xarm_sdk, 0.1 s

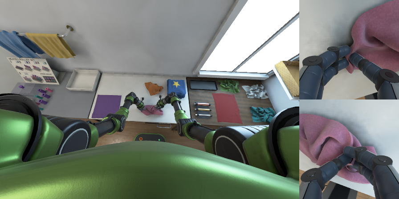R 442 -62 835, -7 27 -96, 24 -93 -28, 0, tips 0 -5 145, 12 0 145, -12 5 147. L 430 102 800, -4 -10 -99, -40 -91 11, 0, tips 0 9 146, 12 -6 148, -12 -6 147. Base. Head 3 66. Camera 93 3 1826, 41 2 -91, 5 -100 0
right.set_servo_cartesian([442.5, -62.3, 835.4, -163.8, -0.1, 14.6])
right.set_gripper_position(0)
right.move_thumb(0.0, -4.7, 144.7)
right.move_index(11.5, -0.4, 145.0)
right.move_middle(-11.5, 4.7, 147.1)
left.set_servo_cartesian([430.4, 102.4, 799.5, 173.9, 0.1, -23.7])
left.set_gripper_position(0)
left.move_thumb(0.0, 9.2, 145.9)
left.move_index(11.5, -6.4, 147.7)
left.move_middle(-11.5, -6.4, 147.3)
base.move(0.0, 0.0, 0.0)
head.move(2.8, 65.9)

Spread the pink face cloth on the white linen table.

right.set_servo_cartesian([442.6, -62.2, 835.4, -163.8, -0.1, 14.6])
right.move_thumb(0.0, 7.2, 136.4)
right.move_index(11.5, -5.5, 140.5)
right.move_middle(-11.5, -5.9, 140.2)
left.set_servo_cartesian([430.0, 102.6, 798.2, 173.9, 0.1, -23.7])
left.move_thumb(0.0, -18.3, 129.6)
left.move_index(11.5, 16.3, 135.3)
left.move_middle(-11.5, 15.0, 135.2)
